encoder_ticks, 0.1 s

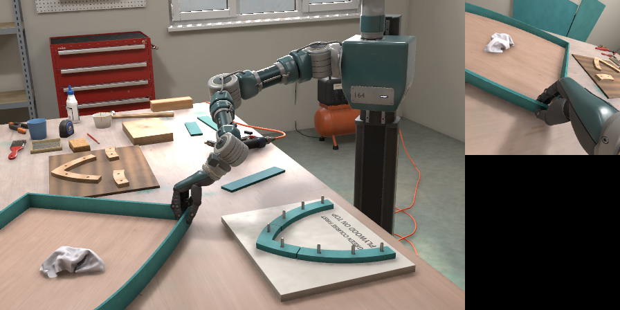R joints 74 45 -91 77 37 -80 127, 672 -346 35, 31 0 -95, 20 -98 6, 5, tips 15 35 125, 25 55 127, 6 56 126, -10 40 66, -21 40 60. Torso joints 645. Base. Camera 1854 390 684, -85 -42 -32, -43 90 -4
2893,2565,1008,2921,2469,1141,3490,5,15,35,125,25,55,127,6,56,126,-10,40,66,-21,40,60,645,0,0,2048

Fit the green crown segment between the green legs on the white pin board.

2890,2589,1008,2945,2466,1155,3480,0,16,43,123,23,51,125,6,53,125,-10,41,66,-21,40,60,645,0,0,2048
